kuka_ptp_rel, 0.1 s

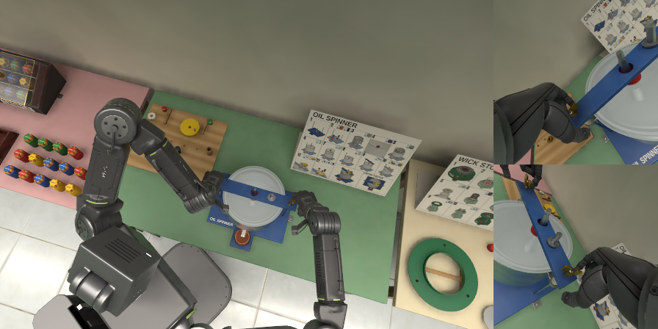R joints 89 48 -84 95 100 -59 -16, 556 -133 1043, 0 0 -100, 49 87 0, 25, tips 13 14 104, 13 67 105, 5 37 63, -8 34 56, -17 33 50. L joints 138 19 -130 135 81 -70 135, 406 100 1043, 0 1 -100, -89 -45 -1, 26, tips 13 -14 105, 11 -69 106, 5 -37 62, -8 -34 55, -18 -33 50. Torso joints 737. Base. Camera 241 -163 2055, 27 24 -93, 72 -69 3

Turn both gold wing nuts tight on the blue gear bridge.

R: PTP_REL {A1 -0.03, A2 1.16, A3 0.14, A4 1.40, A5 -0.07, A6 -0.05, A7 0.28}
R: GRIP(23.8)
R: SET_index({index_x -0.3, index_y -0.9, index_z 0.2})
L: PTP_REL {A1 0.39, A2 0.02, A3 0.44, A4 1.39, A5 0.18, A6 -0.34, A7 1.20}
L: GRIP(24.0)
L: SET_index({index_x 1.2, index_y 1.2, index_z -1.0})
